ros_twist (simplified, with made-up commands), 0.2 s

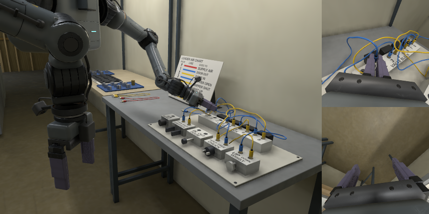R 261 -383 157, 0 0 -100, 0 100 0, 94. L 544 356 100, 90 5 -43, 6 -100 0, 11. Base. Camera 549 -805 456, -21 93 -30, 97 23 1

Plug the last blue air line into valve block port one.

right_twist: {linear: {x: 0.000, y: 0.000, z: 0.000}, angular: {x: 0.00, y: 0.00, z: 0.00}}
right_gripper: {position: 0.094}
left_twist: {linear: {x: -0.001, y: 0.005, z: -0.041}, angular: {x: 0.00, y: 0.00, z: 0.00}}
left_gripper: {position: 0.000}
cmd_vel: {linear: {x: 0.000, y: 0.000}, angular: {z: 0.00}}
